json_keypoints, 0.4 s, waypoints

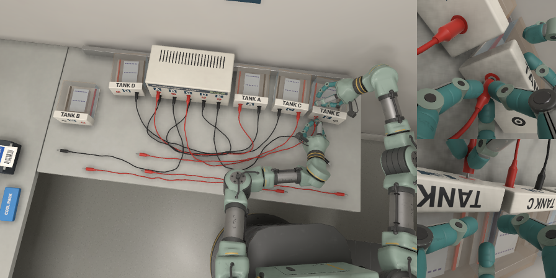R 669 -189 90, 2 57 -82, 51 70 49, 25, tips 0 -19 146, 18 11 147, -18 11 147. L 592 -172 44, 89 -25 -38, 36 -10 93, 8, tips 0 11 146, 11 -6 146, -11 -6 146. Base. Camera 246 267 1242, 25 -1 -97, -6 -100 0
{"right": {"points": [667.1, -256.9, 189.1, 657.7, -204.6, 79.2, 680.5, -173.3, 101.2], "thumb": [0.0, -18.7, 145.6], "index": [18.2, 10.6, 147.1], "middle": [-18.2, 10.6, 146.8]}, "left": {"points": [485.0, -142.9, 88.9, 597.1, -173.8, 56.3, 587.1, -171.0, 30.9], "thumb": [0.0, 10.5, 146.2], "index": [10.8, -6.2, 145.8], "middle": [-10.6, -6.2, 145.8]}, "base": [0.0, 0.0, 0.000]}

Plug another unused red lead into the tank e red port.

{"right": {"points": [666.9, -257.3, 181.0, 653.9, -209.2, 68.4, 682.4, -170.2, 95.3], "thumb": [0.0, -35.5, 150.5], "index": [18.8, 10.4, 147.3], "middle": [-18.1, 10.7, 146.7]}, "left": {"points": [487.1, -142.9, 88.4, 599.1, -173.7, 55.5, 589.4, -171.0, 30.7], "thumb": [0.0, 12.0, 146.2], "index": [10.9, -6.3, 145.8], "middle": [-10.6, -6.8, 145.8]}, "base": [0.1, 0.0, 0.000]}
